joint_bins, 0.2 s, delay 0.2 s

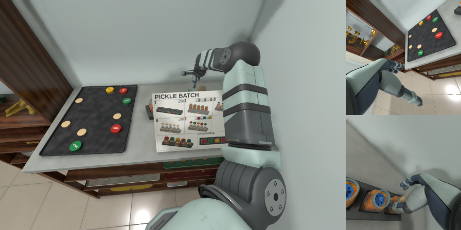R joints 132 37 -8 68 20 -15 -8, 565 -580 154, 0 0 -100, 72 -69 0, 46, tips 13 10 104, 20 69 105, 5 69 105, -8 34 55. L joints 170 54 55 137 73 -17 -11, 380 229 321, 0 0 -100, -100 0 0, 81, tips 13 10 103, 18 -89 104, 3 -89 105, -11 -90 102. Torso joints 709. Base. Head -39 49. Camera 115 -49 639, 51 -41 -75, -63 -78 0

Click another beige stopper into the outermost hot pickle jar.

128 128 128 128 128 128 128 190 128 128 128 128 128 128 128 128 128 128 128 128 128 128 128 128 128 128 128 255 128 128 128 128 128 128 128 128 128 128 128 128 128 128 128 128 128 128
